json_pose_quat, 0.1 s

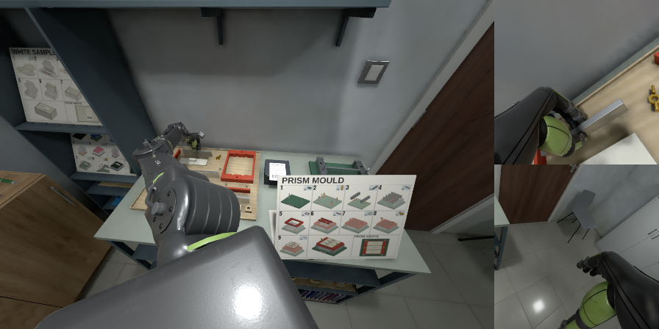R 329 -378 1211, 0 0 -100, 100 1 0, 96, tips 15 -12 123, 21 106 124, 4 106 125, -13 107 122, -28 104 102. L 96 869 844, 0 0 -100, -50 -86 0, 7, tips 15 -33 125, 24 -55 126, 6 -56 125, -10 -40 66, -21 -39 60. Base. Head 66 43. Camera 53 77 1430, 30 67 -68, 91 -41 0
{"right": {"position": [0.329, -0.378, 1.211], "rotation": [0.002, 0.704, 0.710, 0.002], "gripper": 0.096, "thumb": [0.015, -0.012, 0.123], "index": [0.021, 0.106, 0.124], "middle": [0.004, 0.106, 0.125], "ring": [-0.013, 0.107, 0.122], "little": [-0.028, 0.104, 0.102]}, "left": {"position": [0.096, 0.869, 0.844], "rotation": [0.002, -0.965, 0.261, 0.000], "gripper": 0.007, "thumb": [0.015, -0.033, 0.125], "index": [0.024, -0.055, 0.126], "middle": [0.006, -0.056, 0.125], "ring": [-0.010, -0.040, 0.066], "little": [-0.021, -0.039, 0.060]}, "base": [0.000, 0.000, 0.000], "head": [1.150, 0.752]}

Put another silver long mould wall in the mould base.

{"right": {"rotation": [0.001, 0.704, 0.710, 0.001]}, "left": {"position": [0.096, 0.869, 0.845], "gripper": 0.000, "thumb": [0.017, -0.054, 0.117], "index": [0.022, -0.045, 0.122], "middle": [0.006, -0.049, 0.121], "ring": [-0.010, -0.040, 0.063], "little": [-0.021, -0.039, 0.057]}}
